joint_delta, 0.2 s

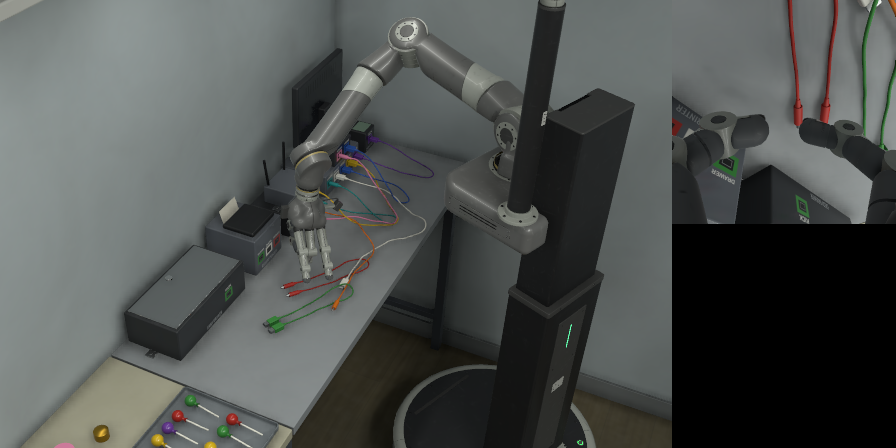R joints 5 75 59 108 -99 56 -78, 435 376 78, -2 15 -99, -94 34 7, 23, tips 0 -24 158, 30 125 157, 0 22 160, -30 125 157. Torso joints 897. Base. Camera -971 1521 1523, 60 -54 -60, -66 -75 1

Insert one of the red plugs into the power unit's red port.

R469516493483503493472500t500500500i500500500m500500500r500499500
